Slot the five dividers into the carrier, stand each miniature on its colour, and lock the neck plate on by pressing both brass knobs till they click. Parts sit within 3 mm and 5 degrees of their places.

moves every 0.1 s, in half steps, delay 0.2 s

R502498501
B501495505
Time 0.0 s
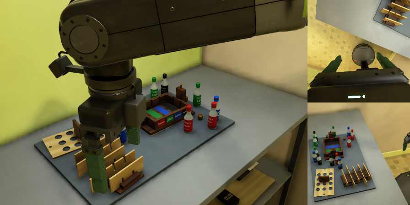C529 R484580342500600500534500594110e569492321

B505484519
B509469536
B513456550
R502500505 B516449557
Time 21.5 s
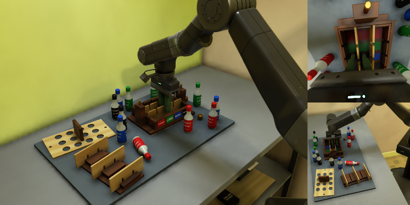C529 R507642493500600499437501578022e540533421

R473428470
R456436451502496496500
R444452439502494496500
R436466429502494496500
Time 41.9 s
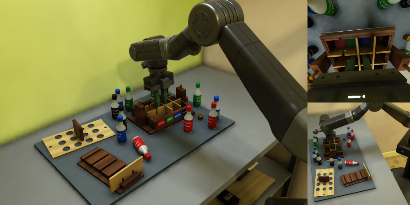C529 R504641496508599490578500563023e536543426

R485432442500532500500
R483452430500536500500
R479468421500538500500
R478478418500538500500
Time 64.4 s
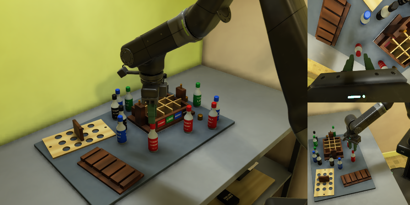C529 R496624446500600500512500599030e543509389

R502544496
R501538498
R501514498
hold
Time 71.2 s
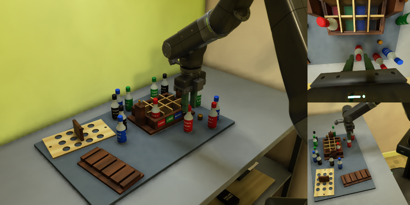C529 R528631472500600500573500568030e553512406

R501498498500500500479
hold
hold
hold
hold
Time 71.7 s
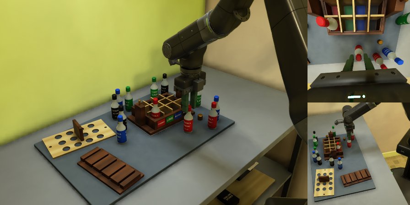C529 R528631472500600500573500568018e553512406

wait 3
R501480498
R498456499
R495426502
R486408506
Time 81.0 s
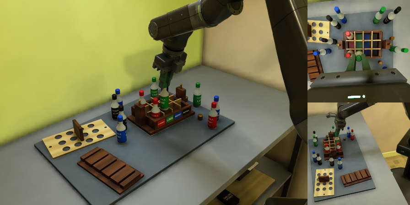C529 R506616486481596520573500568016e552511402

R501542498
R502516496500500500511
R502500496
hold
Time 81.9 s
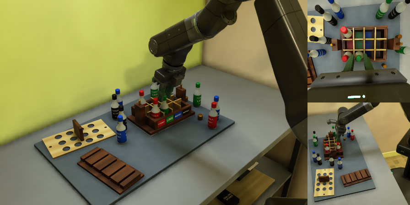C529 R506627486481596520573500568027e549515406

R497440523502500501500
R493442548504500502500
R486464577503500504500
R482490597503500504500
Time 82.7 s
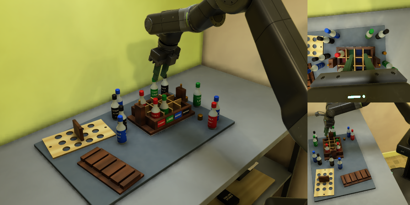C529 R501617514479595523573500568030e546528420

R484520585
R490514561504500502500
R496506534
R498502512
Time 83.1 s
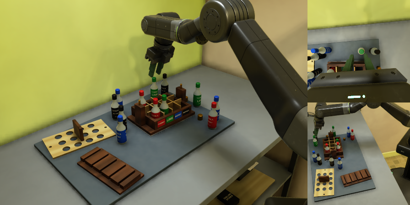C529 R497622533477594524573500568030e543547433

hold
R501496498
hold
hold
R502510496
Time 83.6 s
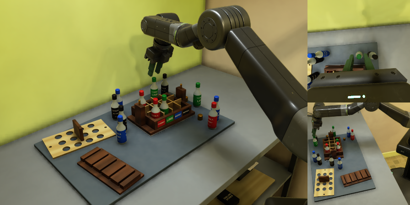C529 R497623535477594525573500568030e542549434

R502524496
R501532498
R501530498
R502522496
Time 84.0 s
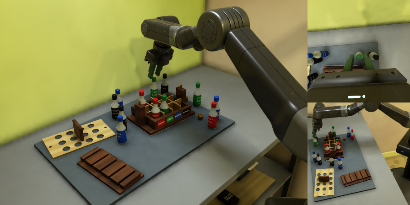C529 R497627535477594525573500568030e542551435

R504510497
hold
hold
R501496498500500500479
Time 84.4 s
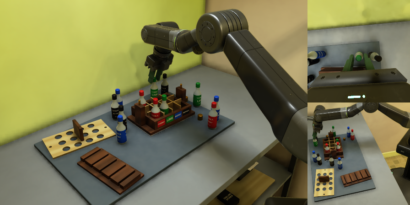C529 R497631534477594525573500568030e542552435

hold
hold
hold
hold
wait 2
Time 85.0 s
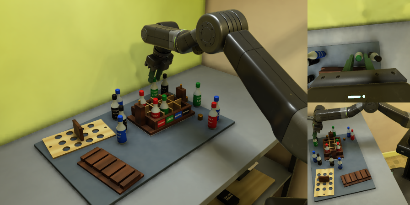C529 R497631535477594525573500568030e542552435

hold
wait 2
R501478494
R501454489
R500430470
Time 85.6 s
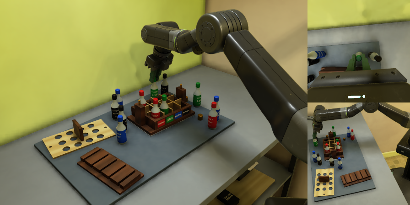C529 R497631534477594525573500568016e542552435

R496422448
R493426424
R492444408
R493462399
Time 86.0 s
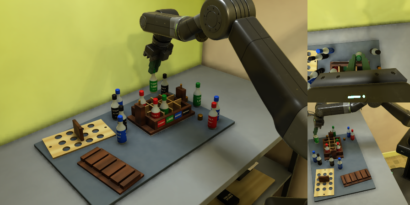C529 R495615524477594525573500568016e543536426

R492476400
R494496422
R498514449
R500516475
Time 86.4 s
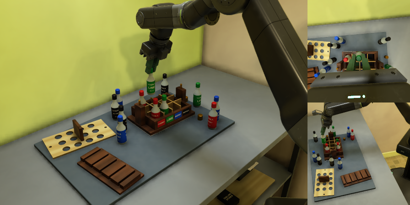C529 R493609506477594526573500568016e545523414

R500508491
hold
hold
hold
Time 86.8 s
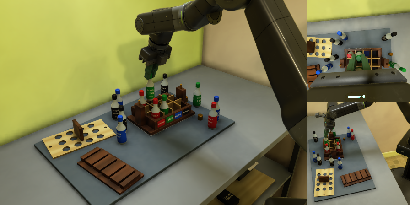C529 R493612502477594525573500568016e545520411

R503520499
R503544499
R503562499
R501562498
R501542498
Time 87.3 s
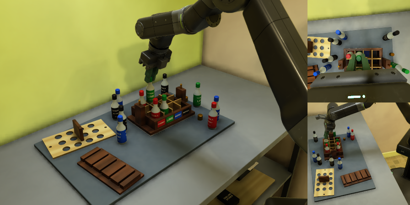C529 R493619502477594525573500568016e543523413

R502516496500500500511
R504500497
hold
hold
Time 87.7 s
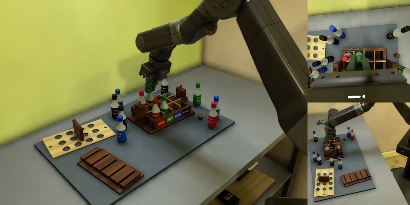C529 R493627502477594525573500568016e542526415

hold
hold
R502482496500500500503
R500464496
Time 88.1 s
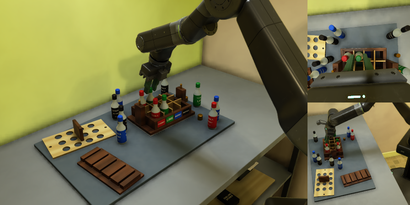C529 R493627502477594525573500568027e542526415

R495446488497500496500
R485440476491500491500
R467456460486500488500
R453482443483500484500
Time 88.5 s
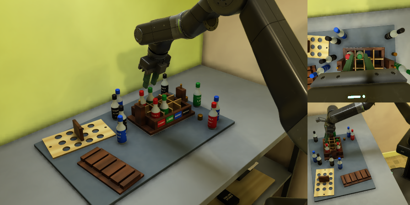C529 R491617500480595522573500568030e542523412

R445508432482500483500
R441522428482500483500
R441530428482500483500
R444530434483500484500
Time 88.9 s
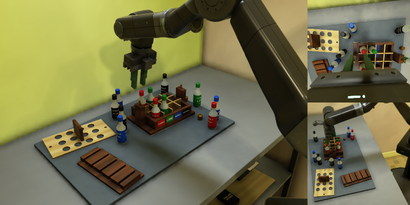C529 R481617489490599511573500568030e536525409

R456524447488500489500
R467518460
R484508475
R495502488
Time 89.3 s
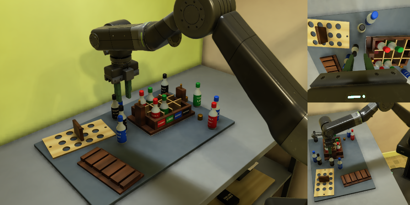C529 R470623476500600500573500568030e526533408

R499498497
hold
hold
hold
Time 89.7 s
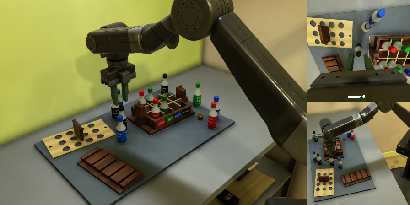C529 R468624474500600500573500568030e524534406

R502522496
R502544496
R501538498
R503514499
R504502497500500500500
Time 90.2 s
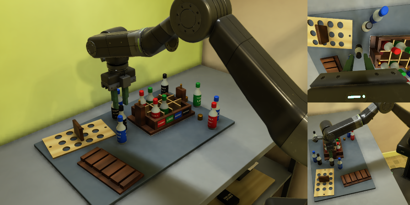C529 R468630474500600500573500568030e523536407

hold
R501498498500500500479
hold
hold
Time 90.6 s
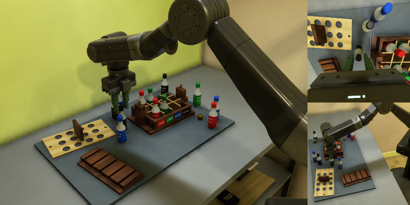C529 R468631474500600500573500568030e523536408

hold
hold
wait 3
R503476499
R503450499
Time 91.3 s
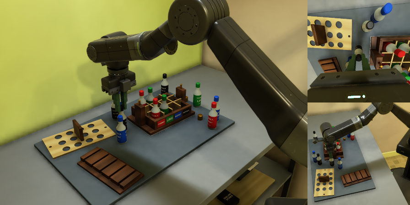C529 R468631474500600500573500568016e523536408

R507420499
R512400502
R523390508
R535392512
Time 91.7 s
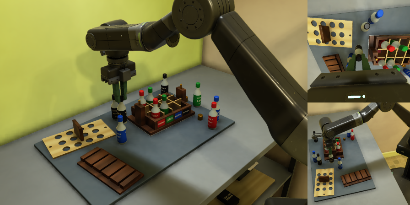C529 R469619474500600500573500568016e525533406

R550404520
R567418527
R585444536
R597468540
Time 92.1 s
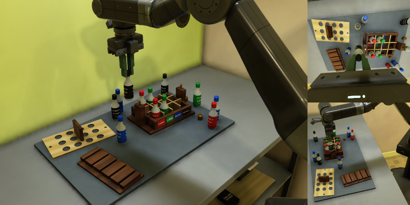C529 R479595479500600500573500568016e534523405

R602494543
R602510543
R600524542
R598534541
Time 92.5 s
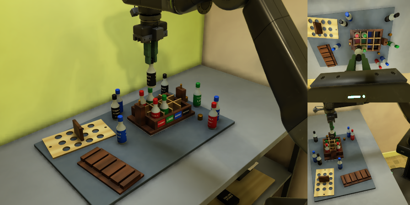C529 R501593489500600500573500568016e545519408

R589552536
R574566531
R549566519
R525554509
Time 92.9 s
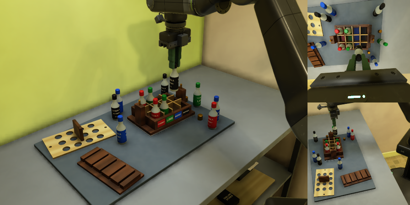C529 R520604497500600500573500568016e552519414

R509532500
R504514497
hold
R501498498
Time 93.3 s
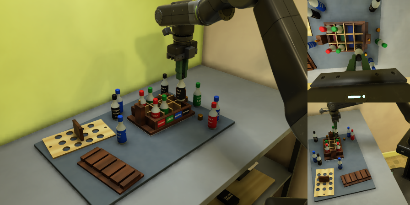C529 R523613498500600500573500568016e553521416

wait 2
R501520498
R501544498
R501562498
R501562498
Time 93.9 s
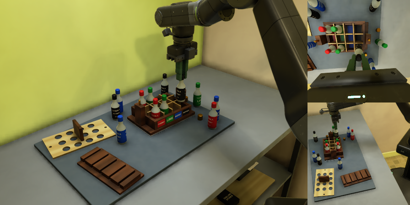C529 R523616498500600500573500568016e552522418

R501542498
R501516498500500500511
R502502496
hold
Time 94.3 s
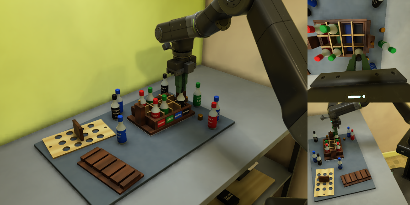C529 R523627499500600500573500568016e550526420

hold
hold
hold
R501482498500500500503
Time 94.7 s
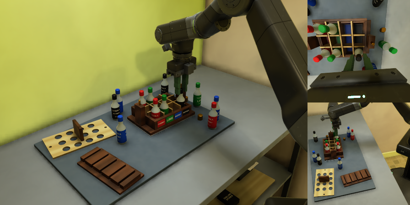C529 R523627498500600500573500568027e550526420

R503464499
R510452507
R522452518
R538472539
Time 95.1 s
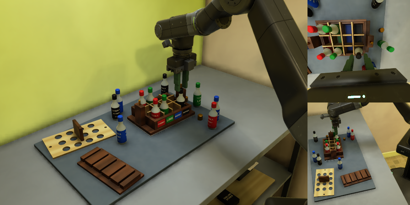C529 R523621499500600500573500568030e551524419

R552496555
R560518561
R559526559
R549524549
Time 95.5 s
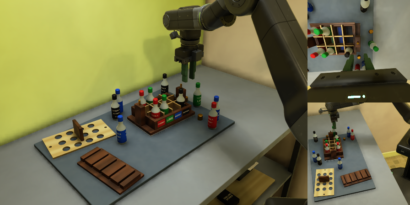C529 R532618508500600500573500568030e554526423

R536516535
R519508519
R510504507
hold
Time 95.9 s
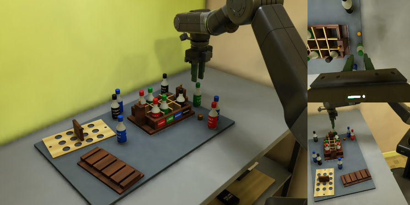C529 R541623518500600500573500568030e558534431

hold
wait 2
R501522498
R501544498
R501538498
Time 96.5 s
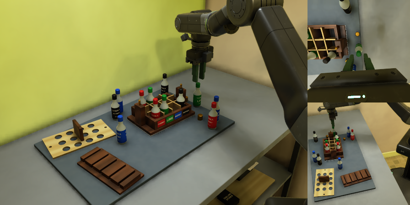C529 R542625519500600500573500568030e559535433

R501514498
hold
hold
R502498496500500500479
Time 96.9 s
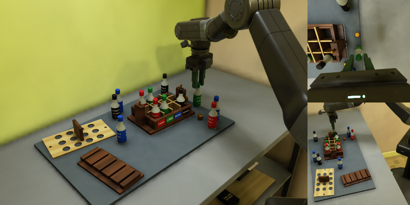C529 R542631519500600500573500568030e558537434

hold
R501498498
hold
hold
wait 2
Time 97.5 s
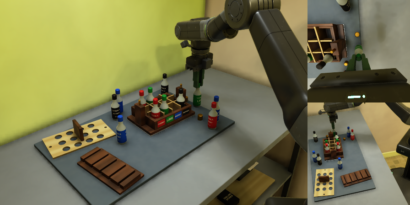C529 R542631519500600500573500568016e558537434

hold
R501478498
R499454497
R497422494
R493400492
R486390488
R475394482
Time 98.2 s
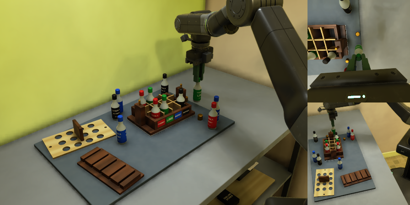C529 R541619518500600500573500568016e559532430

R459406471
R442422460
R424458451
R414494445
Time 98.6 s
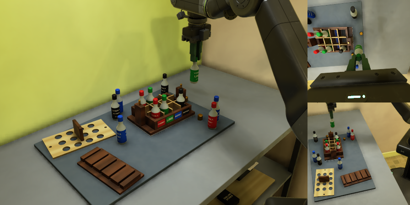C529 R534598514500600500573500568016e556526424

R411522441
R413534442
R418546445
R427554450
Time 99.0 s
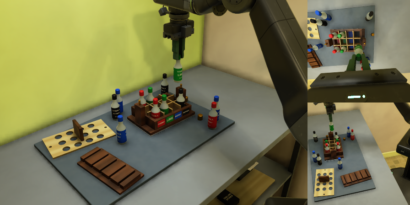C529 R515598502500600500573500568016e548523417

R449556464
R470548480
R489530492
R498512495
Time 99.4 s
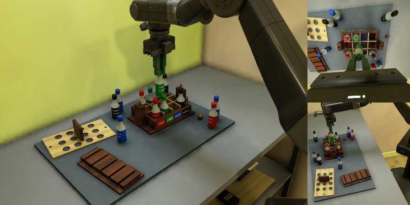C529 R501609494500600500573500568016e542526414

hold
hold
hold
hold
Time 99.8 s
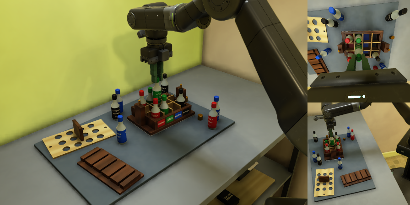C529 R500612493500600500573500568016e541526415

R503520499
R503544499
R501562498
R502564496
R502542496
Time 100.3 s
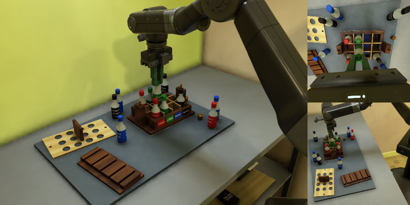C529 R500617493500600500573500568016e540528416

R502516496500500500511
hold
hold
hold
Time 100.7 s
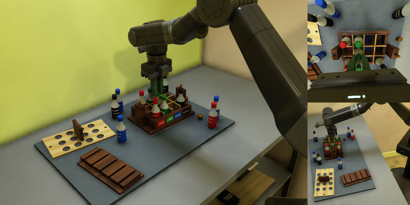C529 R500627493500600500573500568018e539531418

hold
hold
R503480499500500500503
R500464500502500501500
R486454504504500505500
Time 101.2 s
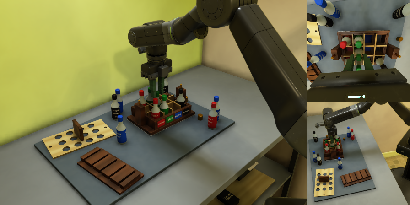C529 R500627493500600499573500568030e539530417

R468454510506500506500
R440468520510500510500
R420488527514500512500
R412506530515500515500
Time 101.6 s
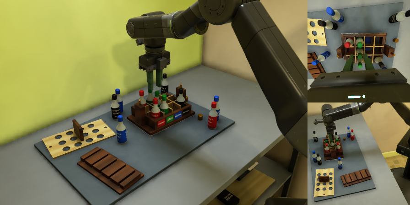C529 R497619495498600502573500568030e539529416

R409516531517500516500
R411518532517500516500
R414518529515498515500
R433516523510500510500
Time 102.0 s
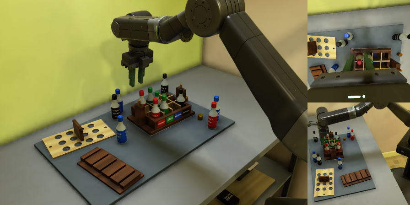C529 R478619501488599513573500568030e532537417

R453512516
R474504506
R489500503
hold
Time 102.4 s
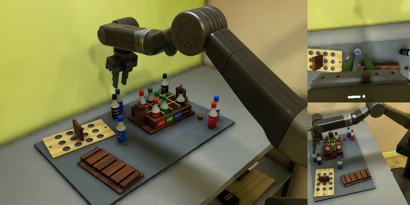C529 R462623507482596520573500568030e524550420

hold
hold
R502526496
R502548496
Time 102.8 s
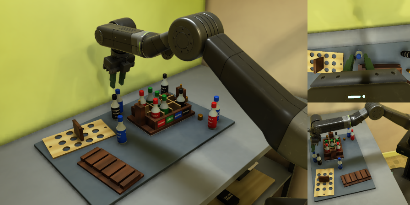C529 R461623508482596520573500568030e523550420

R502540496
R503514499
hold
hold
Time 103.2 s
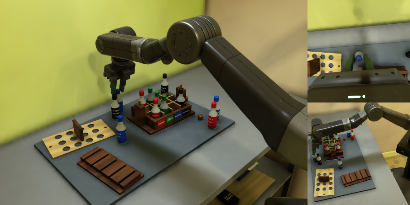C529 R461631508482596520573500568030e523552421

R502498496502500501479
hold
hold
hold
